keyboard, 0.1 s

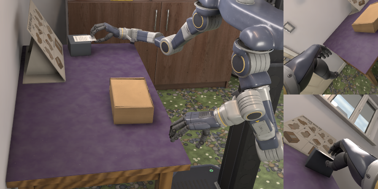R -201 798 1913, -85 47 -25, -45 -88 -13, 26, tips 15 26 125, 21 67 125, 4 67 126, -12 68 121, -27 70 109. L 189 722 954, -25 97 6, 94 26 -22, 67, tips 15 -6 124, 21 -88 125, 4 -87 126, -12 -88 122, -27 -90 109. Base. Camera 876, 3 51 86, 100 -7 0

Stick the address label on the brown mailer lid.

R> x3 thumb 0 3 0 index 0 -3 -1 middle 0 -3 0 ring 0 -2 0 little 0 -2 0
